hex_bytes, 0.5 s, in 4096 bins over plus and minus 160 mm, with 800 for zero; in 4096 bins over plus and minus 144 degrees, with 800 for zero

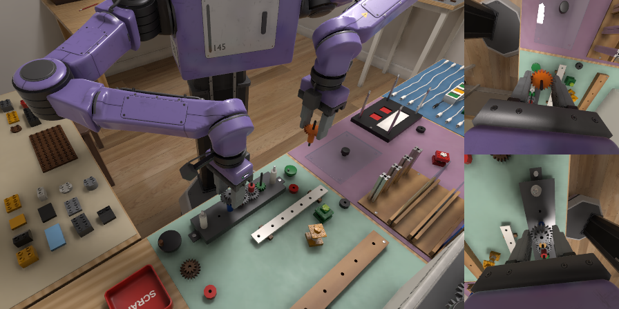R -7 525 395, 1 100 0, -67 0 74, 42. L 196 440 530, 0 100 0, 60 0 -80, 42. Base. Camera 1404, 0 71 71, 100 0 0

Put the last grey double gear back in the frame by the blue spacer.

7FA7F98B2804804807A7D800800800800800800A7C800800800
